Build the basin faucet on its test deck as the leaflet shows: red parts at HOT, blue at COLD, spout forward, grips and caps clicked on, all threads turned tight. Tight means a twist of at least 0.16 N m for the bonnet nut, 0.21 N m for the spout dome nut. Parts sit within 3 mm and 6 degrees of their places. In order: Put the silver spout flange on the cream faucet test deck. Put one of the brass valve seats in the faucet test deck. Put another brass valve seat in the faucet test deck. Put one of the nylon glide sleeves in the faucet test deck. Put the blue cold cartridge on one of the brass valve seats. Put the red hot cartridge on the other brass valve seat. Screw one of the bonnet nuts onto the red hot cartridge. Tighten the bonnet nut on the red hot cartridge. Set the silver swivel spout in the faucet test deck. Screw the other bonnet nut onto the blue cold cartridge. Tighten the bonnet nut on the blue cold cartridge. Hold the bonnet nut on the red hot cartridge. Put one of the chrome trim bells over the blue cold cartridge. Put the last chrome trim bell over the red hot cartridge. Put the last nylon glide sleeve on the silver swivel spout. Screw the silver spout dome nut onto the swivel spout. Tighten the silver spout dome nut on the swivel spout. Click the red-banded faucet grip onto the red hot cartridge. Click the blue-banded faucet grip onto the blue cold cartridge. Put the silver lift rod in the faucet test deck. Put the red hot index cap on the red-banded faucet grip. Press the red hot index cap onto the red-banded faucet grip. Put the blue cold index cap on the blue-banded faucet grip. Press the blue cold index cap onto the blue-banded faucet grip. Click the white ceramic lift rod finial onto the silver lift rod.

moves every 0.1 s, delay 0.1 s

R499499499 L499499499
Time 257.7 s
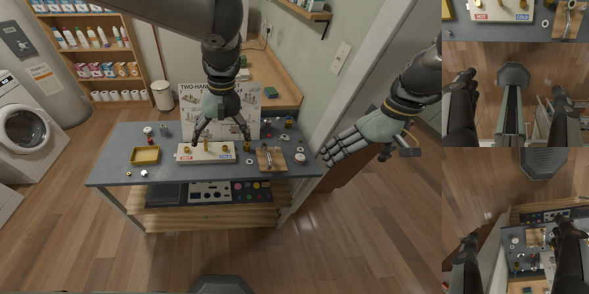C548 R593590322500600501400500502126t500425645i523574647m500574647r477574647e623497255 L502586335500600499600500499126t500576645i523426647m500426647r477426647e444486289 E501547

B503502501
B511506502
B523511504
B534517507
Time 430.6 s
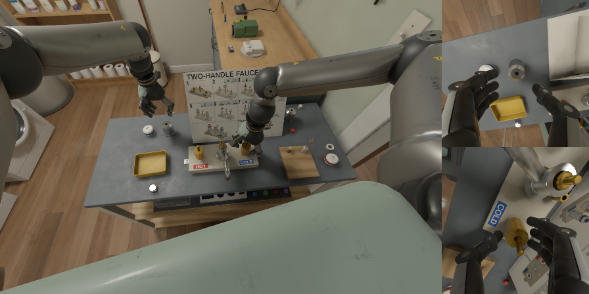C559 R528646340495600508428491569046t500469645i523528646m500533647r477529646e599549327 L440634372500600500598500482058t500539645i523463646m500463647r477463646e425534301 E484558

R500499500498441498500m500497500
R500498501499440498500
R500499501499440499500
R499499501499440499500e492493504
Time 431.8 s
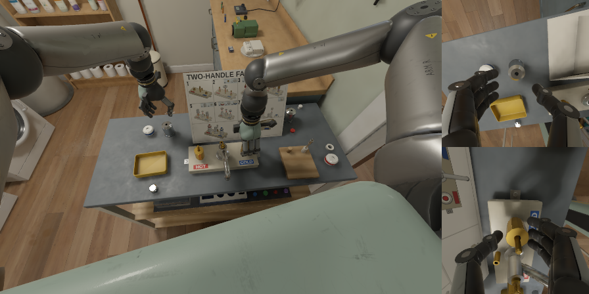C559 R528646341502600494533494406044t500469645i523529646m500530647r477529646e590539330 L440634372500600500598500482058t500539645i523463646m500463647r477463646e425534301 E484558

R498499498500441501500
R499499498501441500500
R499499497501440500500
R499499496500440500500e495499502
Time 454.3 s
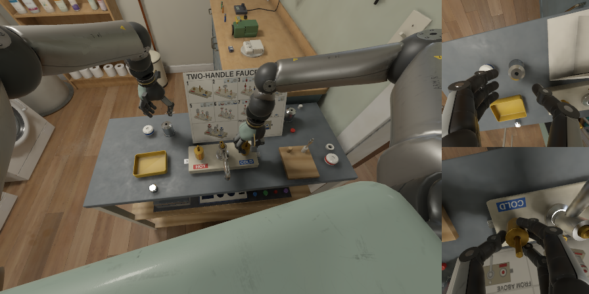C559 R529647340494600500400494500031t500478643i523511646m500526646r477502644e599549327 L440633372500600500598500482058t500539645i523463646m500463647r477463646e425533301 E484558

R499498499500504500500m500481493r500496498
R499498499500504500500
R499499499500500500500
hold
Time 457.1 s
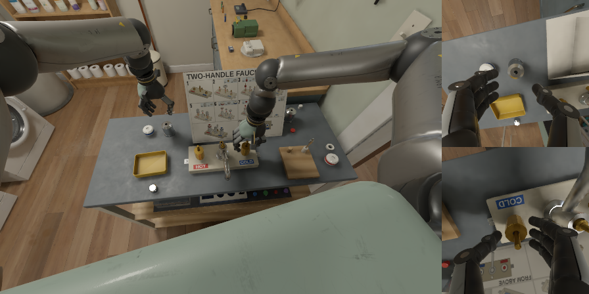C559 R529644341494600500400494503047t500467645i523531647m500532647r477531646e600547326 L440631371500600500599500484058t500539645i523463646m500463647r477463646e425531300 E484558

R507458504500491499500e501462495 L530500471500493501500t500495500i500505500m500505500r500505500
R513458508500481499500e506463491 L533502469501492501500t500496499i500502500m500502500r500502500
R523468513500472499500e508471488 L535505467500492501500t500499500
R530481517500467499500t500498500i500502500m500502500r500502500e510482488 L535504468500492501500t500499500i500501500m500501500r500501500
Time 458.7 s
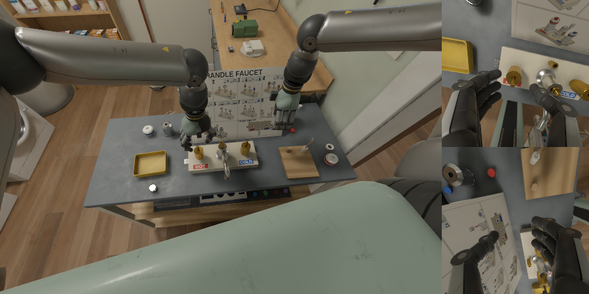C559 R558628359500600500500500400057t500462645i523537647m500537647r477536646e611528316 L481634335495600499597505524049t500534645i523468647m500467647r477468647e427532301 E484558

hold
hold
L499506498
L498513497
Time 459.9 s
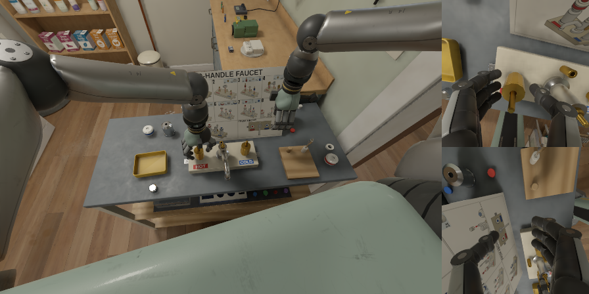C559 R558628359500600500499500400057t500462645i523537647m500537647r477536646e611528316 L480649334495600499597505524049t500534645i523468647m500467647r477468647e428541303 E484558

Lt500498500i500502500m500502500r500502500
Lt500495500i500505500m500505500r500505500
Lm500505500
Lt500495500i500505500m500505500r500505500
Lt500495500i500505500m500505500r500505500
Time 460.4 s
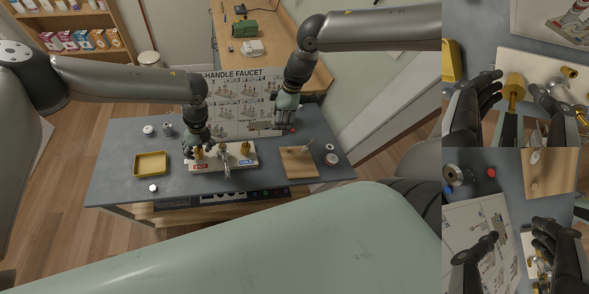C559 R558627359500600500499500400057t500462645i523537647m500537647r477536646e611528316 L480649334495600499597505524043t500531645i523471647m500471647r477471647e428541303 E484558

Lt500495500i500505500m500505500r500505500
Lt500495500i500505500m500501500r500505500
Lt500495500i500505500r500505500
Lt500499500i500505500r500505500
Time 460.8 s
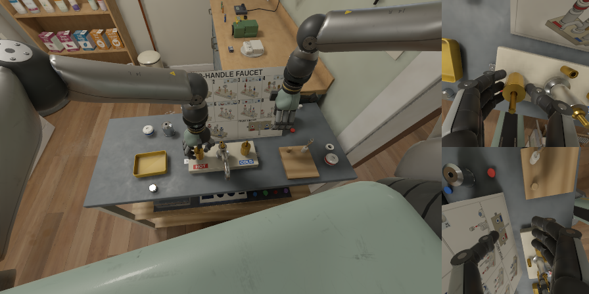C559 R558627359500600500499500400057t500462645i523537647m500537647r477536646e611528316 L480649334495600499597505524035t500526645i523477647m500473647r477477647e428541303 E484558

L500500499500500501500t500501500i500505500r500505500
Li500505500r500505500
L499499498i500505500r500505500
Li500505500r500505500
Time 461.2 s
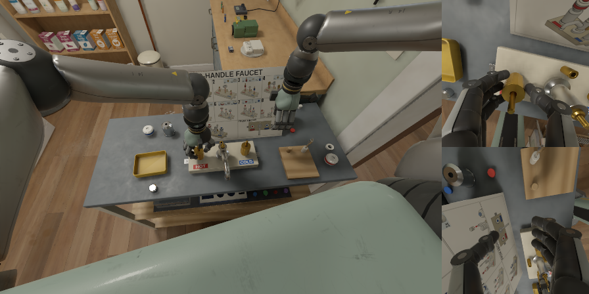C559 R558627359500600500499500400057t500462645i523537647m500537647r477536646e611528316 L480649335494600499597506524036t500526645i523482647m500472647r477482647e429541303 E484558

Li500505500r500499500
Li500505500r500499500
Li500505500
Li500505500
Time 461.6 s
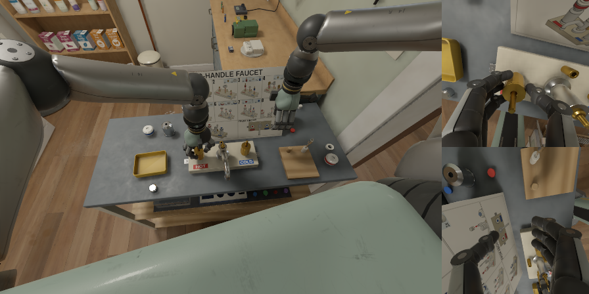C559 R558627359500600500499500400057t500462645i523537647m500537647r477536646e611528316 L480649334494600499597506524036t500527645i523488647m500473647r477483647e429541303 E484558

Li500505500
Li500506500
Lt500489497i500505498m500506499r500506498
Lt500481493i500508495m500511497r500510496
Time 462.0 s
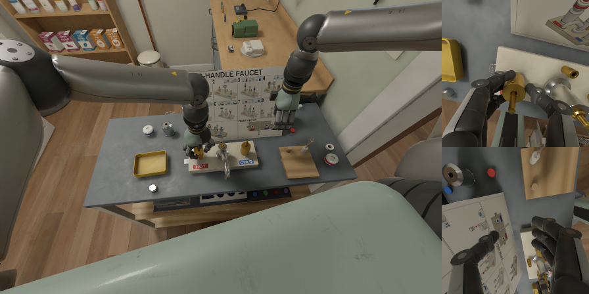C559 R558627359500600500499500400057t500462645i523537647m500537647r477536646e611528316 L480649334494600499597506524036t500527645i523492647m500473647r477483647e429541303 E484558

Lt500483494m500510497
Lt500482493i500506496m500511496r500510496
Lt500479492i500504498m500514496r500511496
Lt500476490i500505498m500516495r500513495
Lt500474488i500505498m500517495r500514494
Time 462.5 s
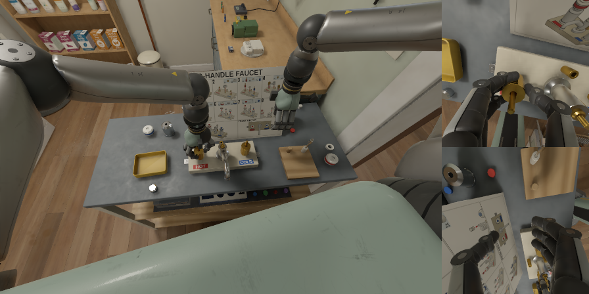C559 R558627359500600500499500400057t500462645i523537647m500537647r477536646e611528315 L480649334494600499597506524031t500523644i523498644m500474646r477486646e429541303 E484558

Lt500471486i500506498m500519494r500516494
Li500505498
L499499499500503500500i500504499m500521494r500517493
L498499498500505500500t500471486
L498498498501506500500
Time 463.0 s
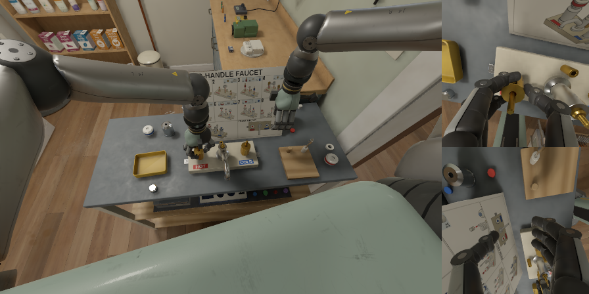C559 R558627359500600500499500400057t500462645i523537647m500537647r477536646e611528316 L480649334494600498598506521030t500522644i523500643m500474646r477486646e429541303 E484558

L498499498500507500500
L498499498500508500500
L498499498500507500500
L498499499500506500500
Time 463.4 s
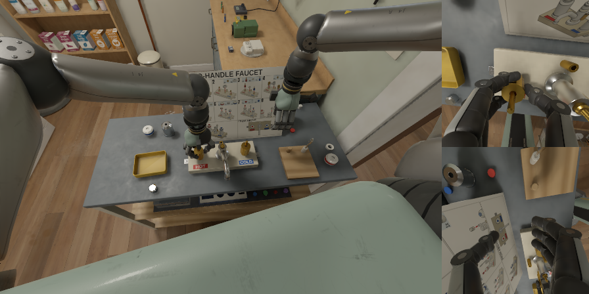C559 R558628359500600500499500400057t500462645i523537647m500537647r477536646e611528316 L480649334494600499599506511031t500522644i523499644m500474647r477488646e429540303 E484558

L499499499500499500500
hold
Li500503499m500522493r500514494
hold
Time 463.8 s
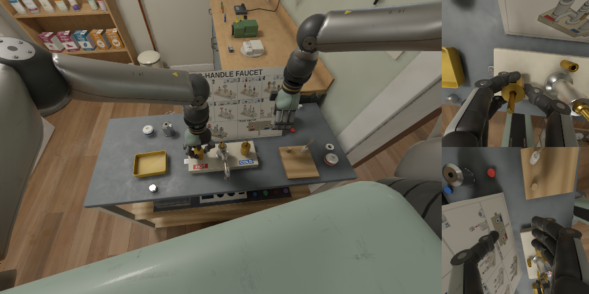C559 R558627359500600500499500400057t500462645i523537647m500537647r477536646e611528316 L481649334494600499599506512030t500522644i523499644m500473647r477488646e429540303 E484558

hold
L499499501t500479491i500501499m500516495r500510495
L498499502t500494498i500501500m500505499r500503499
L498499502t500501500i500499500m500499500r500501500
Lr500499500
Lt500501500m500499500
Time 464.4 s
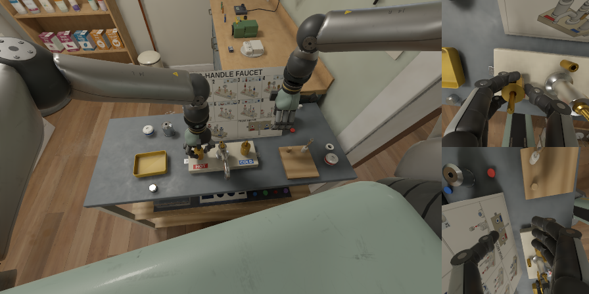C559 R558627359500600500499500400057t500462645i523537647m500537647r477536646e611528316 L480649335494600499599506512034t500524644i523499644m500472647r477487646e430541304 E484558

Li500498500r500499500
Lt500502500i500495501m500497500r500496500
Lt500508500i500486502m500493500r500488500
Lt500513500i500475502m500491500r500480500
Lt500511501i500472502m500493500r500479500
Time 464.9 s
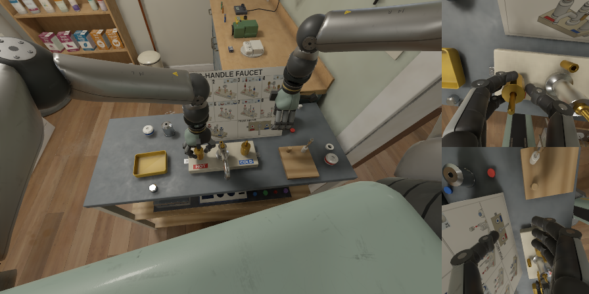C559 R558628359500600500499500400057t500462645i523537647m500537647r477536646e611528316 L480649335494600499599506512042t500528644i523492645m500468647r477480646e430540303 E484558

Lt500505501i500480501m500497500r500488500
Li500490501m500501500r500498501
Lt500498500m500502500r500503500
Lt500497500m500503500
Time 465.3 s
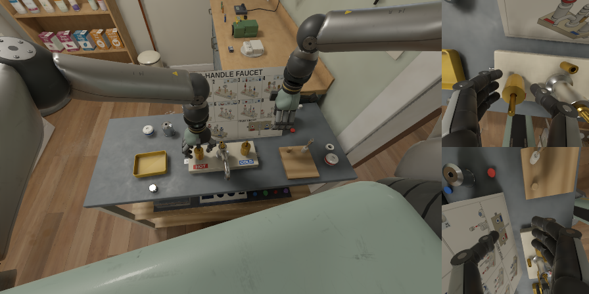C559 R558627359500600500499500400057t500462645i523537647m500537647r477536646e611528316 L480649335494600499599506512054t500535645i523469646m500464647r477466647e430540303 E484558

Lm500503500r500502500
Lm500503500
Lm500503500
hold
R503498501 L500495499
R509496505 L500488499
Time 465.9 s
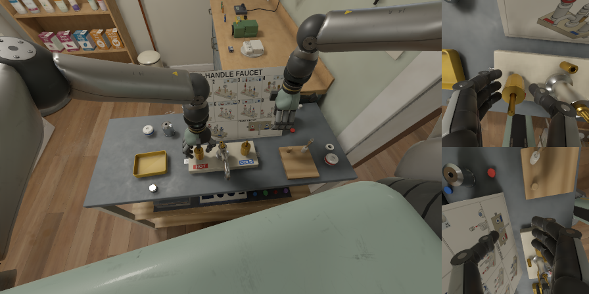C559 R558627359500600500499500400057t500462645i523537647m500537647r477536646e611528316 L480649335494600499599506512047t500533645i523469647m500468647r477468647e430540303 E484558

R517493510 L499477499
R524491515499500500500 L498467499
R530491522 L495461500500502500500
R534492529 L490458503500504499500
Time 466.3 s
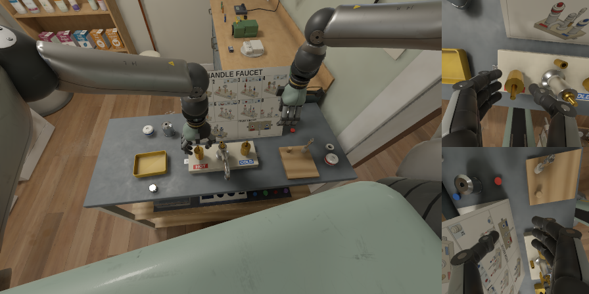C559 R565625364500600499499499400057t500462645i523537647m500537647r477536646e613528314 L480640335494600499599506512047t500533645i523469647m500468647r477468647e428535302 E484558

R534497534 L480463509500506499500t500503500i500497500m500497500r500497500
R531502538500500499500e481499515 L468475515500507498500t500506500i500494500m500495500r500495500
R525508541500499499500e474507522 L460487520500507498500r500495500
R519515541e470517526 L457493522500507498500t500504500
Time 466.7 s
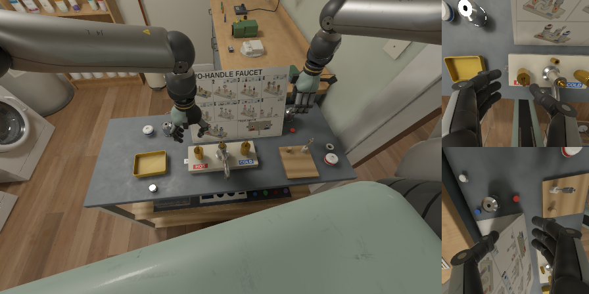C559 R579624379499600498499498400057t500462645i523537647m500537647r477536646e609528317 L472626340496600500600504503050t500535645i523467647m500466647r477467647e420525299 E484558

R513525533e472525524 L459496522500508499500
R509531523500500499500e475528520 L462497522500508499500
R505532512 L467498520500507499500
R501528504 L472501517500507499500
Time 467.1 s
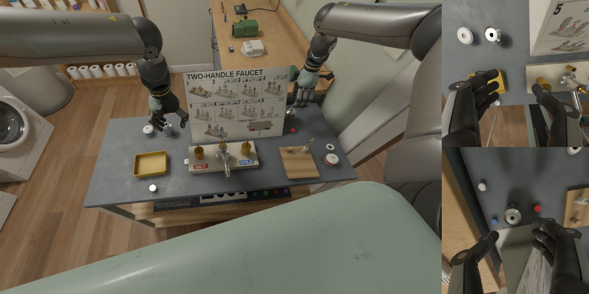C559 R587634393500600497500497400057t500462645i523537647m500537647r477536646e599537325 L456624349498600500600502492057t500538645i523463647m500464647r477464647e414524295 E484558

R500520500 L480505511500506499500
R500513499e495517503 L488508506501504499500
R500508499 L494508502501502499500
R500503498 L498504499500501500500
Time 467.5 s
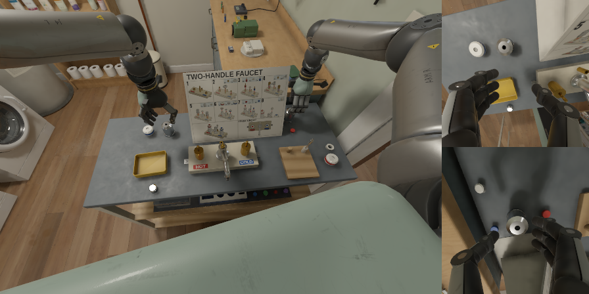C559 R587644395500600497500497400057t500462645i523537647m500537647r477536646e596544328 L447626355500600500599500483057t500538645i523463647m500463647r477464647e412525295 E484558

hold
hold
hold
L499500499
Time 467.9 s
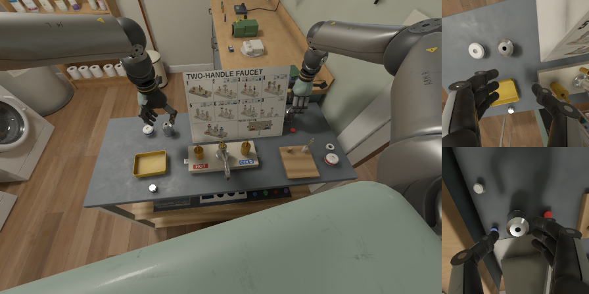C559 R587645395500600498500498400057t500462645i523537647m500537647r477536646e596545328 L446627356500600500598500482057t500538645i523463647m500463647r477464647e412526295 E484558

R499500498
R499505497
R499511496
R499515496500500501500
